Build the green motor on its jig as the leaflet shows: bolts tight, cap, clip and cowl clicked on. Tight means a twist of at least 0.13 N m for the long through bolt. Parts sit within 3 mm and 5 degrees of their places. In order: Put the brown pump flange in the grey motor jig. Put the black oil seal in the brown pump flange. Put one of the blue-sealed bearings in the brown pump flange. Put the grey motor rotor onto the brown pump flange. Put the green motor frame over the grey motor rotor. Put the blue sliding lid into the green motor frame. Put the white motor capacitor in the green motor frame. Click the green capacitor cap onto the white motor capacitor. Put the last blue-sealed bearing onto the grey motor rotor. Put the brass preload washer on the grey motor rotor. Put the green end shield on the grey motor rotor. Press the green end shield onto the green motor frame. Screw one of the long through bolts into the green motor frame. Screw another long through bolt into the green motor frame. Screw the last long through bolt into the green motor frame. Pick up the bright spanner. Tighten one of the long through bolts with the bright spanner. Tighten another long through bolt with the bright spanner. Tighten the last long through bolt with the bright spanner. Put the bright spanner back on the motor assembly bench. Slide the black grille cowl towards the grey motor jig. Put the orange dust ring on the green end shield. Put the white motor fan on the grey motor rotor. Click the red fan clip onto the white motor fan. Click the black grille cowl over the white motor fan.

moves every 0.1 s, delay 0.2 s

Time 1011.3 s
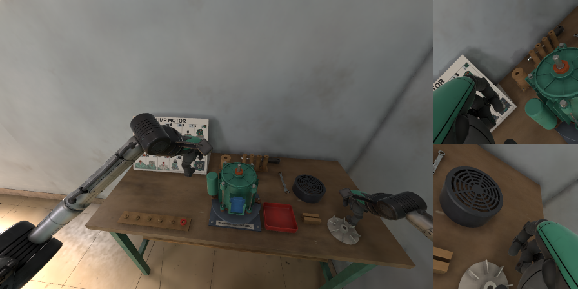C536 R616636332499600499535502594025t516519606i516574608m506543574r490540566l479539560e615575226 L479585340505600506467507406023t516480607i517427608m506457574r490460566l479461559e405581277

R505524498500495500500m500500501l500500501 L457495484497497503500
R502521500 L462496487497497503500
R500514500 L470497490498497502500
L477497492498498501500
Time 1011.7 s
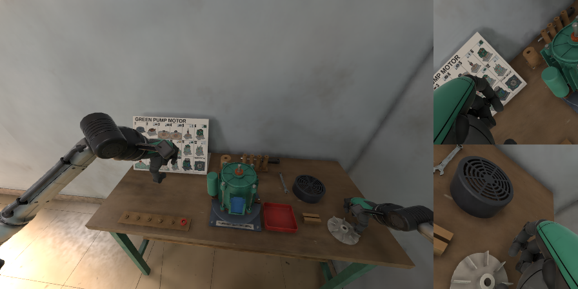C536 R620645330500600500521500598024t516520606i516574607m506544575r490540566l479539560e615576225 L458582332502600502473503404023t516480607i517427608m506457574r490460566l479461559e389574263

L486498495
hold
hold
hold
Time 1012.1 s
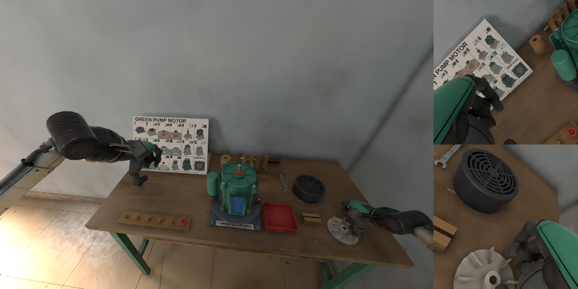C536 R620648330500600500521500598024t516520606i516574607m506544574r490540566l478539560e615576225 L451581329501600501475501403023t516480607i517427608m506457574r490460566l479461559e385572258

R503509499
R506518498
R506523497
R504522498
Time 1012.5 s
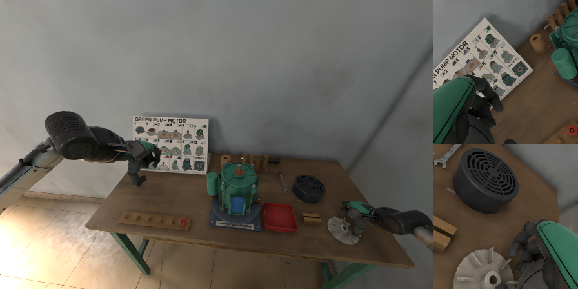C536 R621650330500600499521501598024t516520606i516574607m506544574r490540566l478539560e614578225 L450581329500600500475500403023t516480607i517427608m506457574r490460566l479461559e385572258

R501520499
R501515500
R500508500
R500503500
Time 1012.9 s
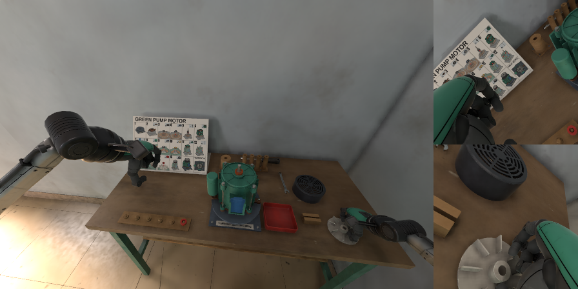C536 R622658329500600500521500598024t516520606i516574607m506544574r490540566l478539560e612581227 L450581329500600500475500403023t516480607i517427608m506457574r490460566l479461559e384572258

hold
hold
hold
Rt501504500i501495500
hold
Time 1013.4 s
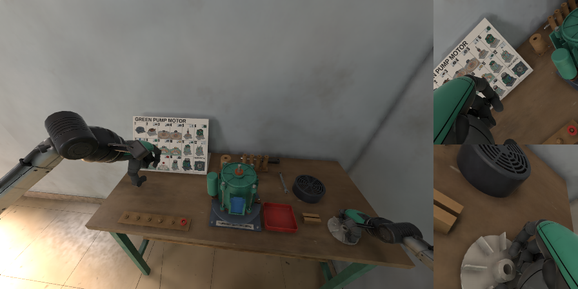C536 R623660329500600500521500598024t516520606i516574607m506544574r490540566l478539560e611581227 L450581329500600500475500403023t516480607i517427608m506457574r490460566l479461559e385572258

Ri501495500
Rt500503500i500495500
Rt500502500i500495500
Rt500502500i500495500
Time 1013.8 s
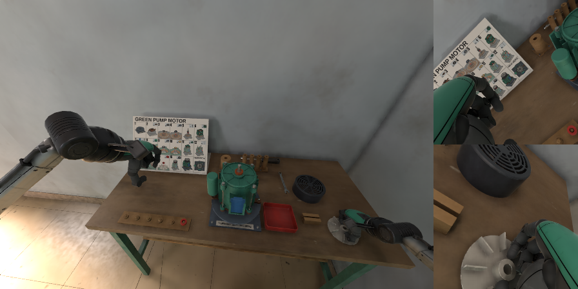C536 R623660329500600500521500598016t517524606i517568607m506544574r490540566l478539560e611581227 L450581329500600500475500403023t516480607i517427608m506457574r490460566l479461559e385572258

Rt501503500i501495500
Rt500499500i500499500
Rt500503499i500497498m500500499r500500499l501500499
Rt500508497i501493496m500500497r500500497l501500497
Rt501511496i502490495
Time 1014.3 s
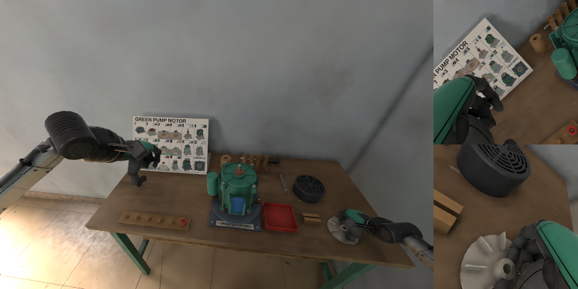C536 R623660329500600500521500598014t517525606i518564608m506543574r490540566l478539560e611581227 L450581329500600500475500403023t516480607i517427608m506457574r490460566l479461559e385572258

Rm500500497r500500497l501500497
Rt501511496i502488495m500500497r500500497l501500497
Rm500500497r500500497
Rm500500497r500500497l500500498
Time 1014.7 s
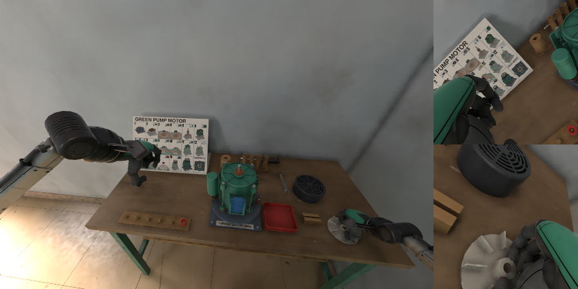C536 R623660329500600500521500598011t517528606i518564607m506544570r490540562l479539556e611581227 L450581329500600500475500403023t516480607i517427608m506457574r490460566l479461559e385572258

Rm500500497r500501497l500500498
hold
R500498500m500500497r500501498l500501498
R500489500
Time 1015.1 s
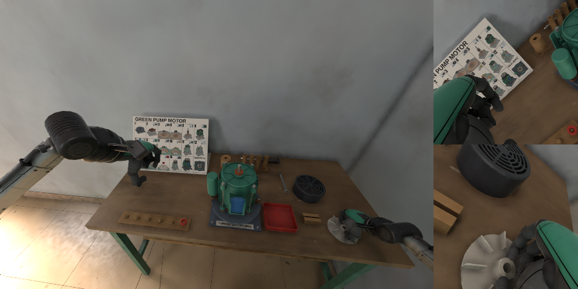C536 R623660329500600500521500598011t517528607i518564608m506544566r490541559l479539553e611581227 L450581329500600500475500403023t516480607i517427608m506457574r490460566l479461559e385572258

R500477500
R500462499m500501498r499501499l500501499e515479492
R500452499e518473492
R500445499e519469492
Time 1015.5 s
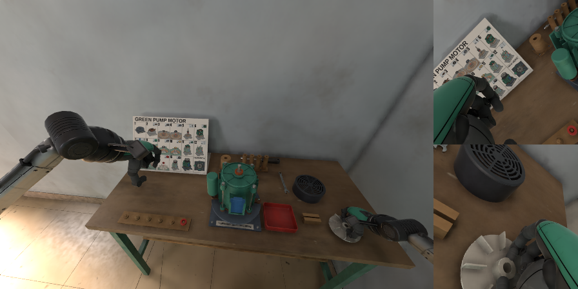C536 R622654329500600500521500598011t517528607i518564608m506544564r490541557l479540552e613579226 L450581329500600500475500403023t516480607i517427608m506457574r490460566l479461559e384572258

R499443500r500501499l500501500
R499442500
R500441500
R500441499
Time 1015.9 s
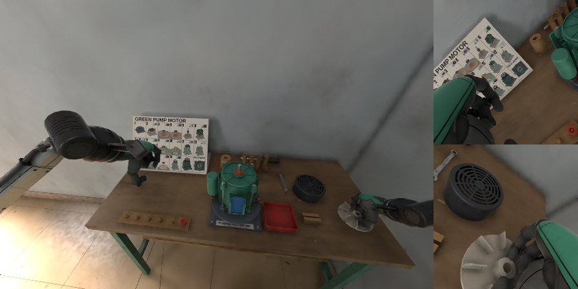C536 R622632329500600500521500598011t517528607i518564608m506545563r490542556l478541551e620568223 L450581329500600500475500403023t516480607i517427608m506457574r490460566l479461559e385572258

R499442499
R496442500500499500500
R492444502500498500500
R481452504500497500500
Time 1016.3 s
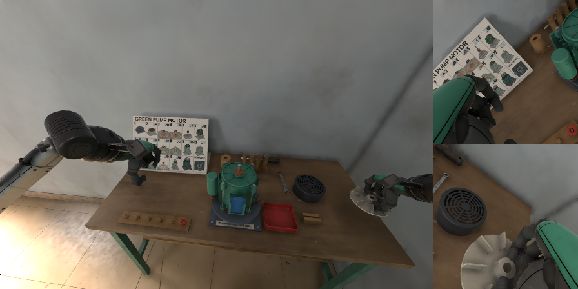C536 R622606329500600500521500598011t517528607i518564608m506545563r490542556l478542551e626550221 L450581329500600500475500403023t516480607i517427608m506457574r490460566l479461559e385572258

R470462507499496501500e502491510
R459475509499494500500e497516518
R450485512500493500500
R445492514500492500500
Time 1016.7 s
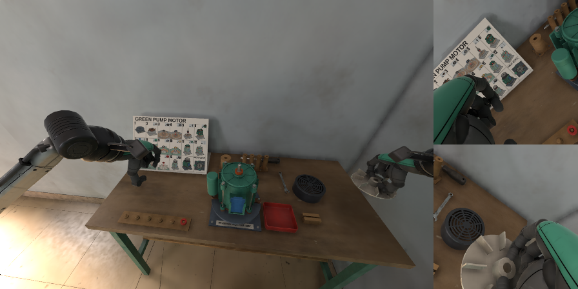C536 R611590332500600500515500599011t517528607i518564608m506545563r490543556l478542551e626547225 L450581329500600500475500403023t516480607i517427608m506457574r490460566l479461559e385572258

R444495514500492500500
R444494514500492500500
R445494514500492500500
R445495514500492501500
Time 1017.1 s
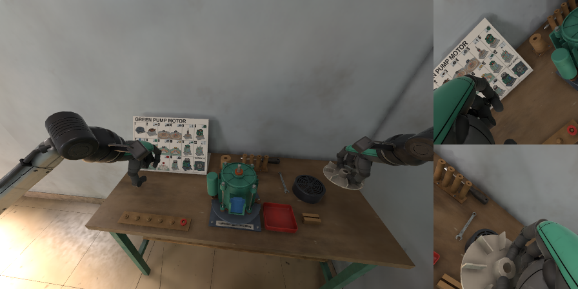C536 R592588336501600500506500600011t517528607i518564608m506545563r490543556l478542551e622559234 L450581329500600500475500403023t516480607i517427608m506457574r490460566l479461559e384572258

R445496513500492501500
R445495513500492500500
R445495513500493500500
R445495514501493500500
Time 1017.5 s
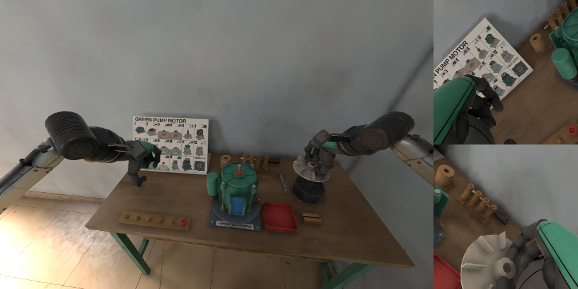C536 R566586342500600500493500600011t517528607i518564608m506545563r490543556l478542551e612569253 L450581329500600500475500403023t516480607i517427608m506457574r490460566l479461559e385572258

R445495513501492500500
R445495513500492500500
R445495513500492500500
R446495513500493501500
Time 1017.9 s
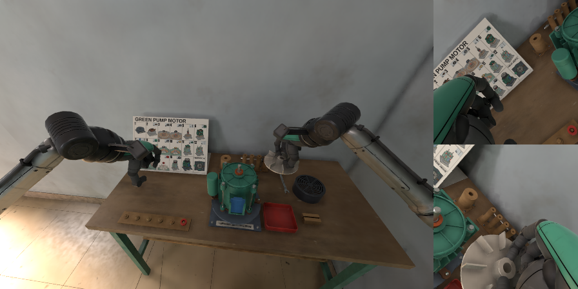C536 R547584347501600500484500599011t517528607i518564608m506545563r490543556l478542551e603572264 L450581329500600500475500403023t516480607i517427608m506457574r490460566l479461559e385572258

R448495513501493501500
R456502511501494500500
R467511508501495500500
R482519504
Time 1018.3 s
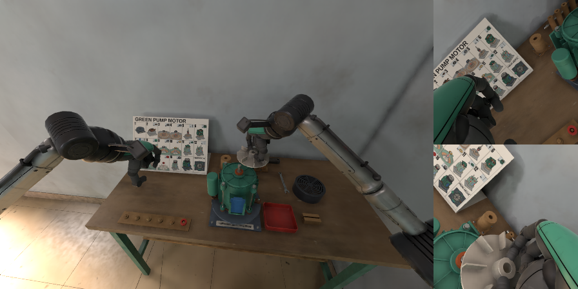C536 R523583353500600500473500596011t517528607i518564608m506545563r490543556l478542551e586572278 L450581329500600500475500403023t516480607i517427608m506457574r490460566l479461559e385572258

R493521501
R500515500
R501506500
hold
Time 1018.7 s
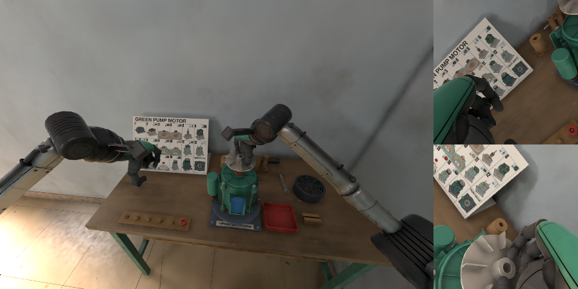C536 R518590354500600500471500596011t517528607i518564608m506545563r490543556l478542551e584574278 L450581329500600500475500403023t516480607i517427608m506457574r490460566l479461559e385572258

hold
R500501500
R500503500499500500500
R500505500
R499505500
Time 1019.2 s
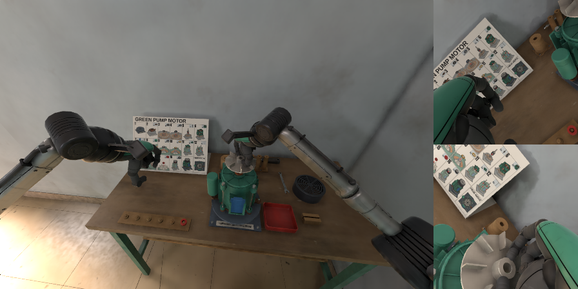C536 R518591354500600500471500596011t517528607i518564608m506545563r490543556l478542551e584575278 L450581329500600500475500403023t516480607i517427608m506457574r490460566l479461559e385572258

R499505500
R499505500
R499505500499500500500
R499506500
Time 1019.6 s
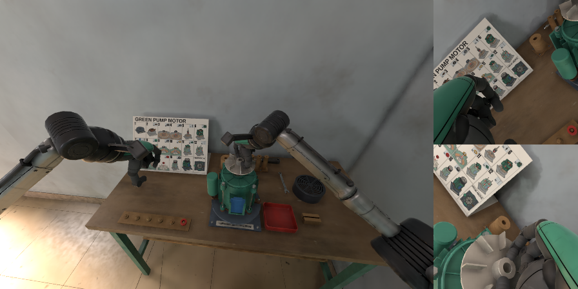C536 R518593354500600499471501596011t517528607i518564608m506545563r490543556l478542551e584575277 L450581329500600500475500403023t516480607i517427608m506457574r490460566l479461559e385572258

R499506500
R500506499
R500506499
R500506499
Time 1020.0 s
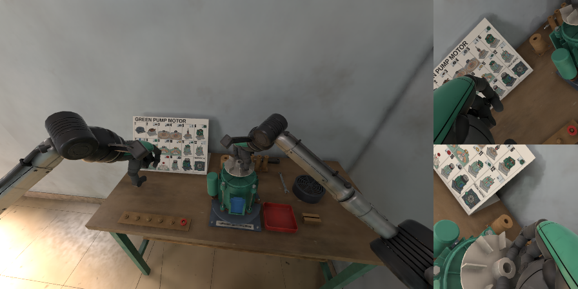C536 R518596354500600498471502596011t517528607i518564608m506545563r490543556l478542551e583576277 L450581329500600500475500403023t516480607i517427608m506457574r490460566l479461559e385572258

R500506500
R500506500
R500506500
R500506500
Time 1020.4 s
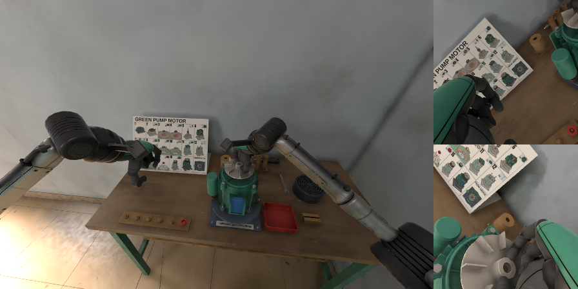C536 R518598354500600498471502596011t517529607i518564608m506545563r490543556l478542551e583577276 L450581329500600500475500403023t516480607i517427608m506457574r490460566l479461559e385572258

R500506500
R500506499
R500505499
R500505500
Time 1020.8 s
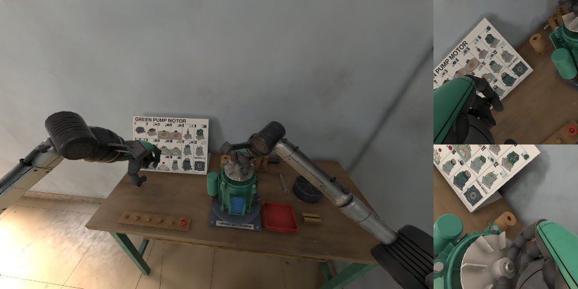C536 R518601354500600498471502596011t517529607i518564608m506545563r490543556l478542551e583578275 L450581329500600500475500403023t516480607i517427608m506457574r490460566l479461559e385572258

hold
R500500500500500500500
hold
hold
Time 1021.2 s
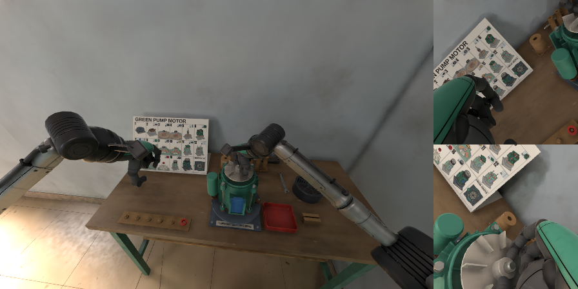C536 R518602354500600499471501596011t517529606i518564608m506545563r490543556l478542551e583579275 L450581329500600500475500403023t516480607i517427608m506457574r490460566l479461559e385572258

hold
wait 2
Rt500510496
Rt500505498i501494497
Rt500499500i500499500
